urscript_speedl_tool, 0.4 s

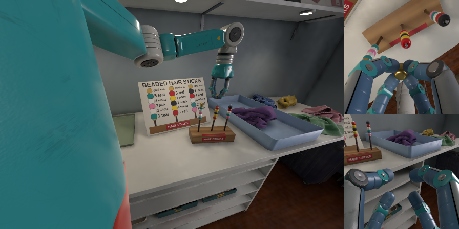R 222 263 14, 44 1 90, 64 70 -31, 30, tips 0 -22 123, 22 0 123, 0 21 123, -22 0 123. L 198 160 478, 0 100 -1, 95 0 32, 11, tips 0 12 123, 13 0 123, 0 -13 123, -11 0 123. Base. Head 58 28. Camera 403, 0 47 88, 100 0 0

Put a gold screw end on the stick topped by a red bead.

speedl(in_tool([0.000, 0.000, 0.000, 0.00, 0.00, 0.00]), a=5) # right
rq_move(196) # right
set_thumb([0.000, 0.000, 0.000]) # right
set_index([0.000, 0.000, 0.000]) # right
set_middle([0.000, 0.000, 0.000]) # right
set_ring([0.000, 0.000, 0.000]) # right
speedl(in_tool([-0.002, 0.007, -0.001, 0.00, 0.00, 0.00]), a=5) # left
rq_move(255) # left
set_thumb([0.000, 0.000, 0.000]) # left
set_index([0.000, 0.000, 0.000]) # left
set_middle([0.000, 0.000, 0.000]) # left
set_ring([0.000, 0.000, 0.000]) # left
set_base([0.000, 0.000, 0.000])
set_head([0.00, 0.00])
